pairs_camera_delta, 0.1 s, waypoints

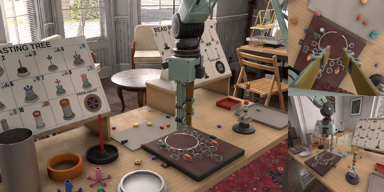R 146 91 1097, 1 95 32, 51 -28 81, 41. Base. Camera 559, -2 -94 -34

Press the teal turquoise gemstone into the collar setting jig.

position x=+1 y=-10 z=+31 rotation rx=+1.0 ry=-4.8 rz=-1.7 | base forward=+0 left=+0 turn_left=+0.0
